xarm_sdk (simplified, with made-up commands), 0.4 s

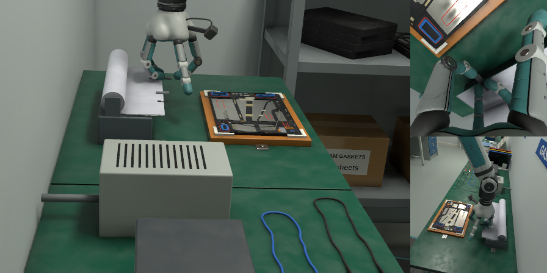R 645 114 61, 0 0 -100, 99 15 0, 23, tips 0 -19 133, 109 -36 133, 11 16 132, -12 17 133, -112 -36 130. Base. Camera 503 1506 488, 4 -93 -37, -100 -6 6
arm.set_servo_cartesian([644.9, 114.0, 60.6, 179.8, 0.1, 98.4])
arm.set_gripper_position(125)
arm.move_thumb(0.0, -18.9, 132.6)
arm.move_index(109.0, -35.8, 132.5)
arm.move_middle(11.2, 16.0, 131.7)
arm.move_ring(-12.2, 16.6, 133.0)
arm.move_little(-112.3, -36.4, 129.8)
base.move(0.0, 0.0, 0.0)

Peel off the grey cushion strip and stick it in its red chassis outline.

arm.set_servo_cartesian([643.9, 113.6, 59.4, 180.0, 0.2, 98.4])
arm.set_gripper_position(103)
arm.move_thumb(0.0, -16.4, 130.5)
arm.move_index(105.9, -34.8, 135.7)
arm.move_middle(11.0, 14.6, 130.7)
arm.move_ring(-11.0, 14.4, 131.2)
arm.move_little(-106.1, -34.4, 134.9)
